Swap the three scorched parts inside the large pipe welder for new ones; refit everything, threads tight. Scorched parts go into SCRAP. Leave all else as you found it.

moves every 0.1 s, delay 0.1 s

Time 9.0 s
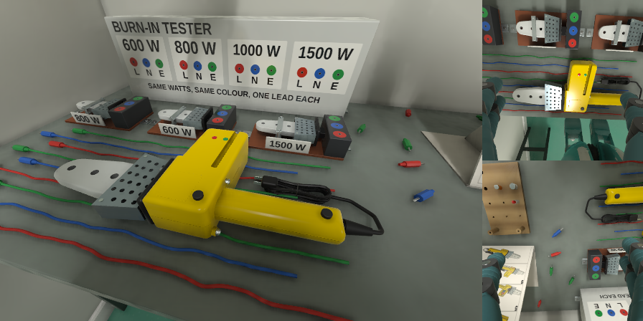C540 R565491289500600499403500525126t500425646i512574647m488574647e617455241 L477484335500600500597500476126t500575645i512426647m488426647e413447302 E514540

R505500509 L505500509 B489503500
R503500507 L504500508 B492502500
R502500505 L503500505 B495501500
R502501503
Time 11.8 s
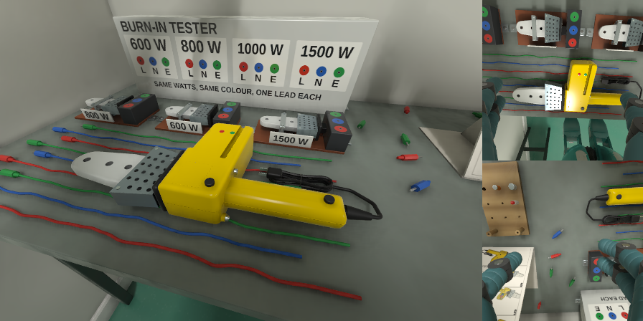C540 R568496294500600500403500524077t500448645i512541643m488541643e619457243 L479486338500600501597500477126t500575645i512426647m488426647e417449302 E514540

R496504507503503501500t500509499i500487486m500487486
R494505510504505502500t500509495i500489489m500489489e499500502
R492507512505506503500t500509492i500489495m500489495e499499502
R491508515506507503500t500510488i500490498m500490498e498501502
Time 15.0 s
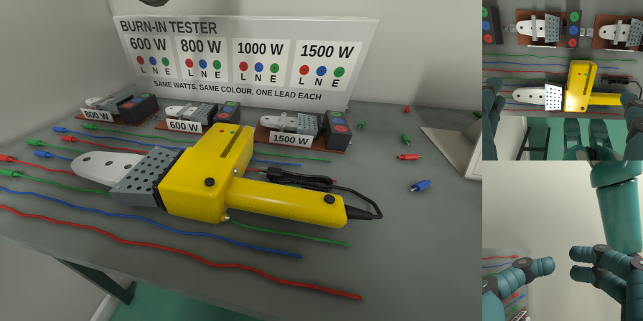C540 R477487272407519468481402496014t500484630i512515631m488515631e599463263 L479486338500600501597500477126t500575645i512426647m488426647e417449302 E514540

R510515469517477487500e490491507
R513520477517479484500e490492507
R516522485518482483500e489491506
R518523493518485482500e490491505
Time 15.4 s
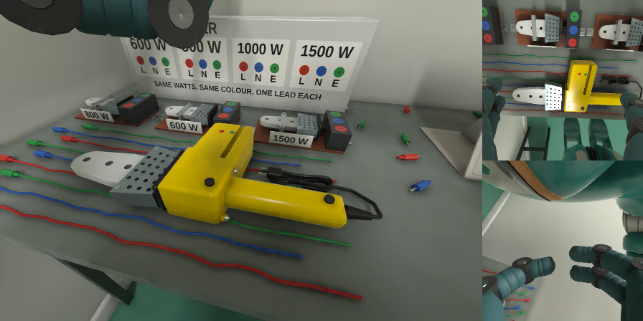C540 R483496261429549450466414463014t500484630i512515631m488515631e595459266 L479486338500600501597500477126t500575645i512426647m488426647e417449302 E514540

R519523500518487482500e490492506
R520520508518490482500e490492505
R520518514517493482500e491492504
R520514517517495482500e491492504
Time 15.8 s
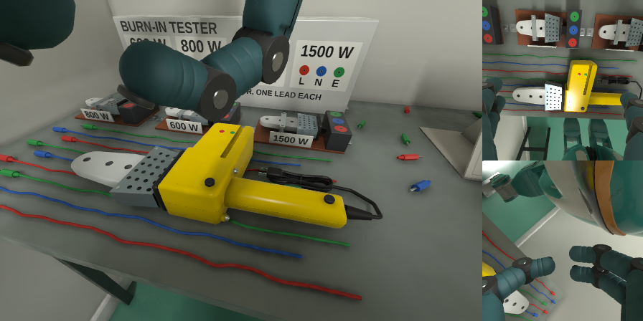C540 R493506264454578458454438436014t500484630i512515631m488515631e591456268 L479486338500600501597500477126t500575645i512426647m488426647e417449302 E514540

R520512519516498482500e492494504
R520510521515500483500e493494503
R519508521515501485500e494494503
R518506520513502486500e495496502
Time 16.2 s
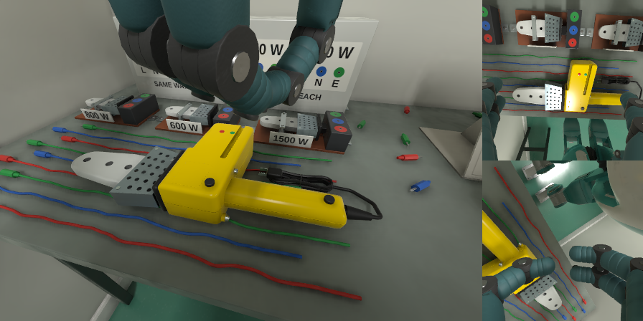C540 R502511274477595478443468424014t500484630i512515631m488515631e588453269 L479486338500600501597500477126t500575645i512426647m488426647e417449302 E514540

R518505519512503486500e495498502
R517502518511504488500e495496501
R515502515509505490500e497498502
R513501513508504491500e497498502
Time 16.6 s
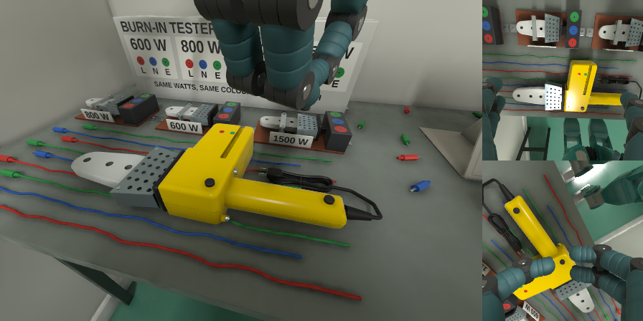C540 R510513282494600494435492425014t500484630i512515631m488515631e587453270 L479486338500600500597500477126t500575645i512426647m488426647e417449302 E514540

R510500511507503493500e497499501
R508499508506503495500e498498500
R505500505504502496500e498499500
R503500503e498500501
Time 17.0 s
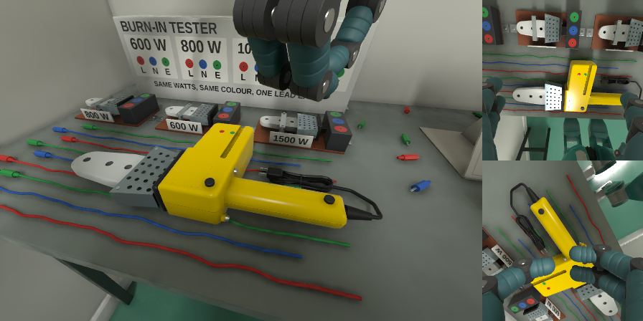C540 R514512286503600504431505427014t500484630i512515631m488515631e586452270 L479486338500600501597500477126t500575645i512426647m488426647e417449302 E514540

hold
R501501500500501500500
hold
hold
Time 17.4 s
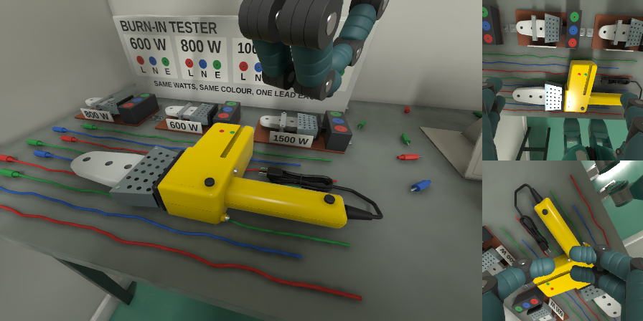C540 R515512286503600504431505428014t500484630i512515631m488515631e586452270 L479486338500600501597500477126t500575645i512426647m488426647e417449302 E514540

R489510502 L499512497500504500500e494498498
R477522505 L498525493500509500500e489502497
R468530508 L496535490500512500500
R463533509 L497541488500515500500
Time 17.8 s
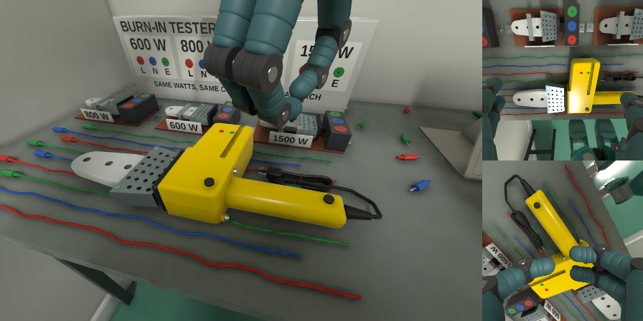C540 R504523289504600504431505428014t500484630i512515631m488515631e577457274 L478498335500600501593500463126t500575645i512426647m488426647e413451302 E514540

R462536509 L498544487499516500500
R464535509 L498543486500516500500
R471528507 L499543486500516499500
R478520505 L500543485500516499500
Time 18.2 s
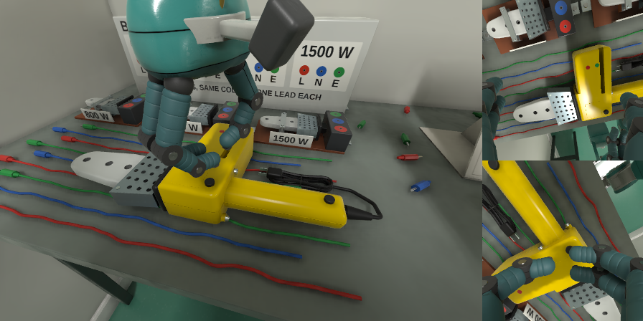C540 R491535292504600503431505428014t500484630i512515631m488515631e561466278 L477515330500600500583500444126t500575645i512426647m488426647e409461301 E514540

R489510503 L500543485500515500500
R497503501 L501541486500514500500
L501532489500512500500
L500523492500508500500
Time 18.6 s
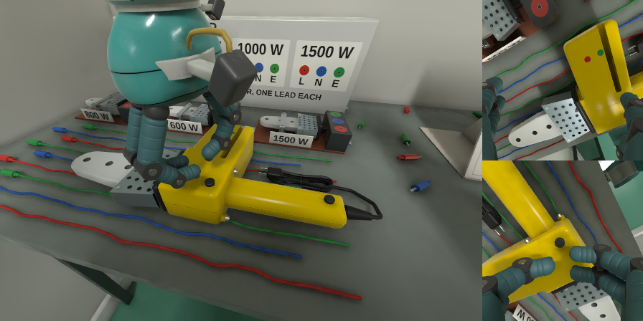C540 R488538293504600504431505428014t500484630i512515631m488515631e558468278 L478532324500600500569500427126t500575645i512426647m488426647e408469300 E514540

L500511495500504500500
L500504498
hold
hold
R502506500500499500500 L500505501
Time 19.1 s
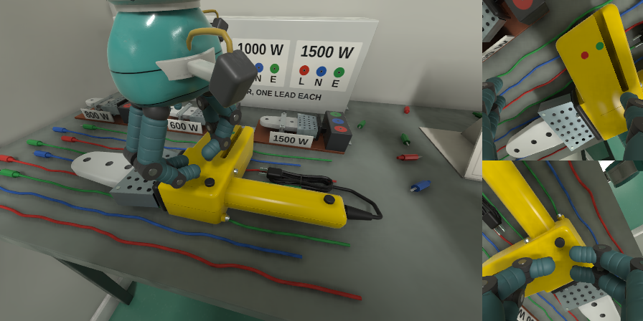C540 R488538293503600504431505428014t500484630i512515631m488515631e558468278 L478535323500600500566501425126t500575645i512426647m488426647e407471300 E514540

R503511500 L500510501499500499500
R504513500499499500500 L500512501
R503511501500499499500 L499511500
R502507501500499499500 L499510499
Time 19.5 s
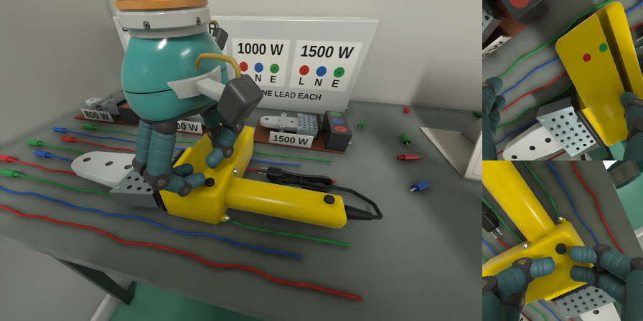C540 R489543293504600504432505427014t500484630i512515631m488515631e559470278 L478540323500600499566499425126t500575645i512426647m488426647e407473300 E514540

L499508499
L498509499
L498511498
R500500500 L498511497t500498501
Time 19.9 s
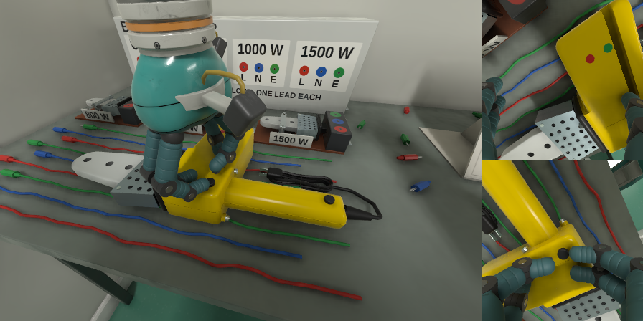C540 R489544293504600503432505426014t500484630i512515631m488515631e559471278 L477542323503600498566497425126t500577644i512426647m488426647e407474299 E514540

Lt500497502
L499509497t500496502
hold
Lt500495502
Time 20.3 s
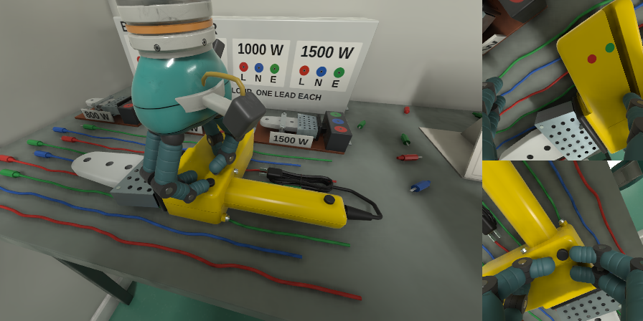C540 R489544293504600503433505426014t500484630i512515631m488515631e559471278 L477542323504600497566495425126t500577644i512426647m488426647e406475299 E514540

Lt500495502
Lt500494502
R500498502 Lt500494503
hold
Lt500494503
Lt500493503
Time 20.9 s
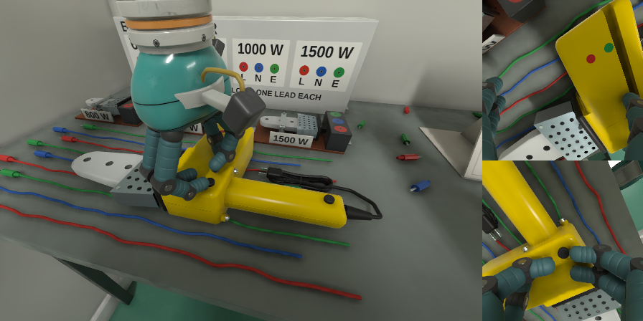C540 R489543293504600503433505426014t500484630i512515631m488515631e559471278 L477542323504600497566495425126t500576645i512426647m488426647e406475299 E514540

R501500500
hold
R500501500500500501500 Lt500493503
hold
Lt500492503
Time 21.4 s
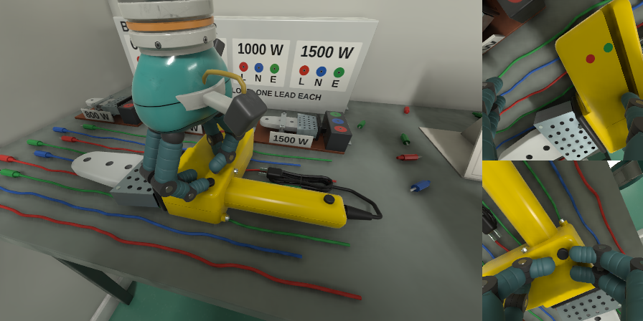C540 R489544293503600503433505426014t500484630i512515631m488515631e559471278 L477542323504600497566495425126t500576645i512426647m488426647e406475299 E514540

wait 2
R500501501501500500500
R500503501
R500504500 Lt500492503
R500503500
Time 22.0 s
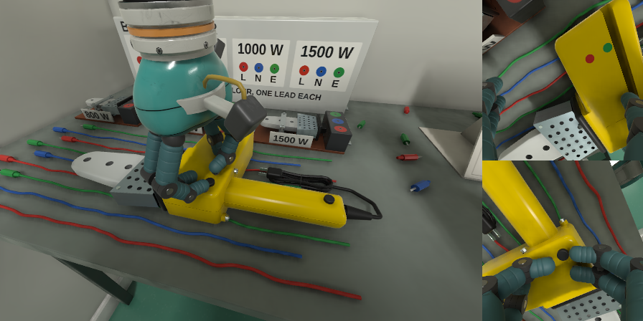C540 R489545293503600504433505426014t500484630i512515631m488515631e559471278 L477542323504600497566495425126t500576645i512426647m488426647e406475299 E514540

R500503501
R500503501
hold
Ri500501500 Lt500492504
Rm500501500
Lt500491504
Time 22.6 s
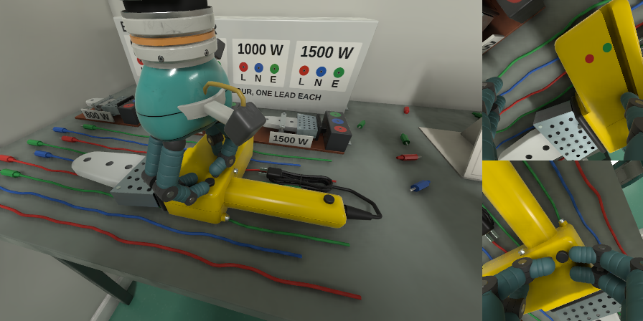C540 R489545293503600504433505426014t500484630i512514630m488514631e559472278 L477542323504600497566495425126t500576645i512426647m488426647e406475299 E514540

Rt500504500i500497501m500496500
Rt500505500i500496501
Rt500505500m500495501 Lt500492503
Rt500504500i500495500m500495500
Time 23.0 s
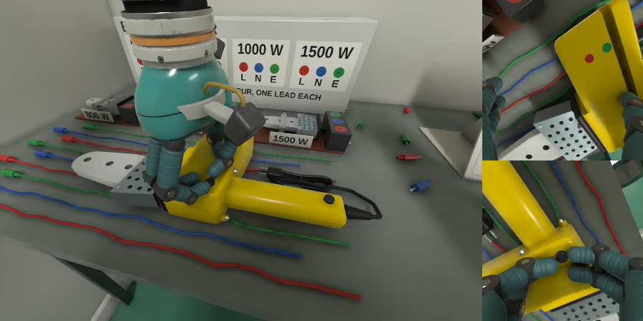C540 R489545293503600504432505426007t500487630i512512630m488511631e559472278 L478541323504600497566495425126t500575646i512426647m488426647e406475299 E514540

Rt500499500i500498500m500495500
Ri500499500m500495500 Lt500492502
Rt500504497i500496498m500497498
Rt500514490i500489493m500491493
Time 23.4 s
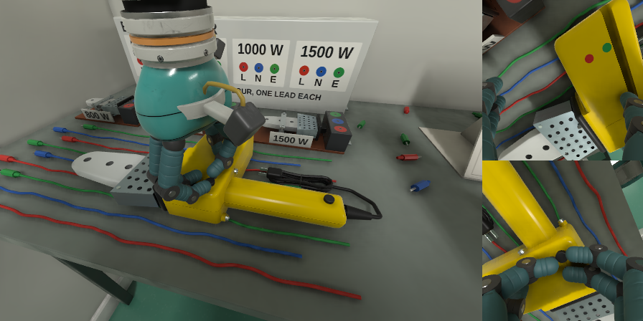C540 R489545293503600504432505426004t500487630i512511630m488506631e559472278 L478542323504600497566495425126t500575645i512426647m488426647e406475299 E514540

Rt500522483i500482489m500485488
Rt500524481i500479487m500485489
Rt500524480i500477485m500489493
Ri500475485m500491495
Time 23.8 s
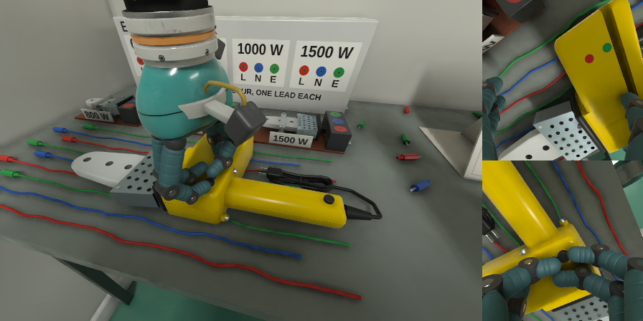C540 R489545293503600504432505426000t500490630i512513631m488496624e559472278 L478542323504600497566495425126t500575645i512426647m488426647e406475299 E514540

Rt500524479 Lt500491504
Ri500474484m500492495
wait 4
Rt500525478i500473483m500491494
hold
R499502499
R499501499
hold
R499500499
Ri500472481
R499499499
R499498499
hold
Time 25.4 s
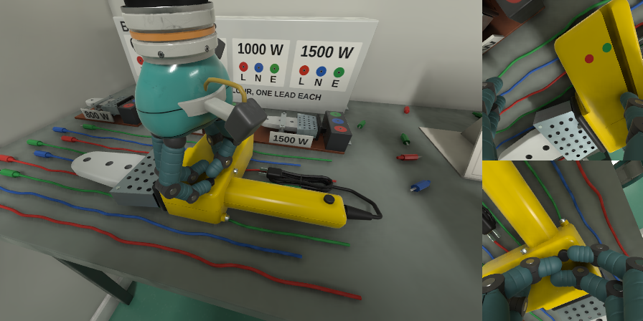C540 R489545293503600504432505426000t500491632i512513633m488494625e559471278 L478541323504600497566495425126t500575645i512426647m488426647e406475299 E514540

R499497499t500526476i500472480m500490493
hold
hold
Rt500526475i500471479
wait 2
R499496499t500525477i500472480m500492494
Rt500524478i500473481m500493495
R499496499t500523479i500473482m500494496 Lt500490504
Rt500523480i500474482
Rm500494496
Rt500523480
R499496499t500523479i500473481
R499495499t500524478m500493495
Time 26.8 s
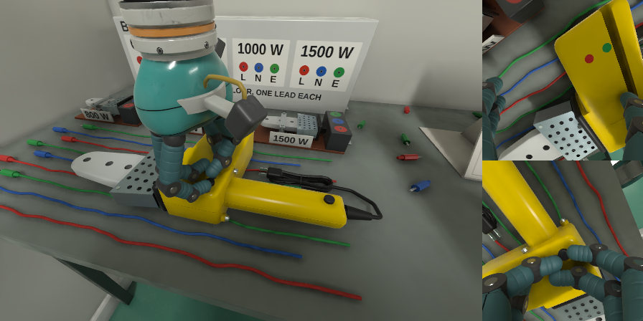C540 R489544293503600504432506426000t500491633i512512634m488493625e559471278 L478541323504600497566495425126t500575646i512426647m488426647e406475299 E514540

hold
R499495499t500525477i500472479
Lt500490503
hold
R499495499
Rt500526475i500470477m500491493
R499494499t500527473i500469476m500490492
R499493499
Rt500528473i500469475m500490492 Lt500490504
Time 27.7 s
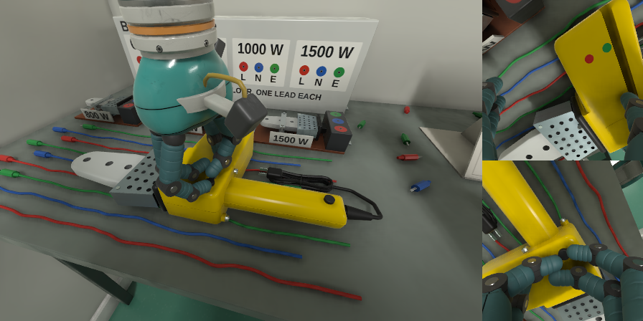C540 R489544293503600504432505426000t500491633i512513635m488492625e559470278 L478541323504600497566495425126t500575645i512426647m488426647e406475299 E514540

hold
hold
hold
Ri500467473
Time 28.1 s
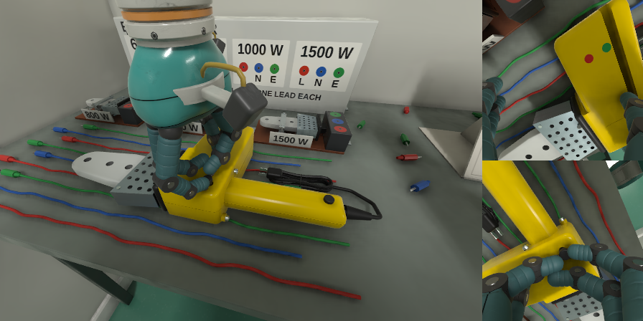C540 R489542293503600504433505426000t500492633i512513636m488492625e559470278 L478542323504600497566495425126t500575645i512426647m488426647e406475299 E514540

hold
R500501501
hold
hold
R500498500t500525476i500469475m500492493
